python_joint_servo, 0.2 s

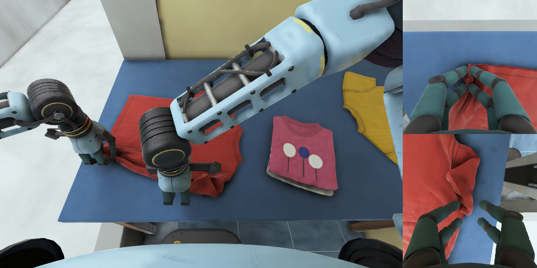R joints 122 0 -110 119 112 -59 -73, 258 54 48, 0 0 -100, -100 1 0, 33, tips 18 -25 131, 19 24 131, -19 22 131, -19 -22 131. L joints 112 78 -121 132 -93 80 52, 356 281 19, 0 0 -100, 100 0 0, 0, tips 19 6 132, 19 -10 132, -19 -11 131, -19 4 131. Torso joints 590. Base. Head 0 56. Camera 124 2 478, 56 0 -83, 0 -100 0
right.servo_j([2.133, 0.000, -1.925, 2.076, 1.954, -1.032, -1.268])
right.gripper.move(0.033)
right.move_thumb(0.018, -0.025, 0.131)
right.move_index(0.019, 0.024, 0.131)
right.move_middle(-0.019, 0.022, 0.131)
right.move_ring(-0.019, -0.022, 0.131)
left.servo_j([1.961, 1.365, -2.120, 2.297, -1.623, 1.395, 0.910])
left.gripper.move(0.000)
left.move_thumb(0.019, 0.006, 0.132)
left.move_index(0.019, -0.010, 0.132)
left.move_middle(-0.019, -0.011, 0.131)
left.move_ring(-0.019, 0.004, 0.131)
torso.move(0.590)
base.move(0.000, 0.000, 0.000)
head.move(0.000, 0.978)

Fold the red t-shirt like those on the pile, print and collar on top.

right.servo_j([2.159, 0.030, -1.895, 2.079, 1.996, -1.064, -1.297])
right.gripper.move(0.030)
right.move_thumb(0.018, -0.023, 0.131)
right.move_index(0.019, 0.023, 0.131)
right.move_middle(-0.019, 0.023, 0.131)
right.move_ring(-0.019, -0.023, 0.131)
left.move_thumb(0.019, -0.024, 0.111)
left.move_index(0.019, 0.033, 0.098)
left.move_middle(-0.019, 0.029, 0.101)
left.move_ring(-0.019, -0.034, 0.099)
